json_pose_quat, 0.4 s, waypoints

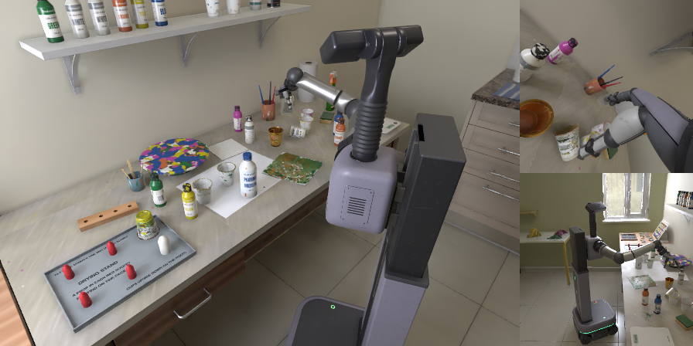R 432 -625 212, -3 -23 -97, 61 -77 17, 81, tips 13 -10 103, 20 88 105, 6 90 105, -8 34 55. Base. Camera 45 782 784, 29 -78 -55, -94 -34 -2
{"arm": {"position": [0.432, -0.625, 0.212], "rotation": [0.106, 0.940, 0.321, -0.050], "gripper": 0.081, "thumb": [0.013, -0.010, 0.103], "index": [0.020, 0.088, 0.105], "middle": [0.006, 0.090, 0.105], "ring": [-0.008, 0.034, 0.055]}, "base": [0.000, 0.000, 0.000]}

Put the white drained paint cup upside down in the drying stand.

{"arm": {"position": [0.410, -0.691, 0.136], "rotation": [0.033, 0.981, 0.185, -0.044], "thumb": [0.013, -0.010, 0.104], "index": [0.020, 0.089, 0.105]}}
